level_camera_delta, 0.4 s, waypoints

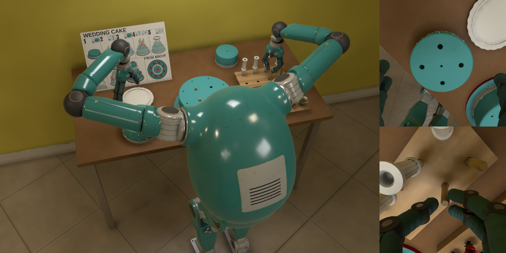R 406 1277 1486, -1 100 1, 86 1 -52, 11, tips 0 -14 146, 12 14 146, -12 15 146. L -275 1160 1197, 0 100 0, 47 0 88, 126, tips 0 75 145, 12 -74 147, -12 -74 147. Base. Camera 2104, 0 76 65, 100 0 0

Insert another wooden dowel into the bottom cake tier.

R500507501500500500489t500508500i500493500m500493500 L500501500500500500500 B500500500
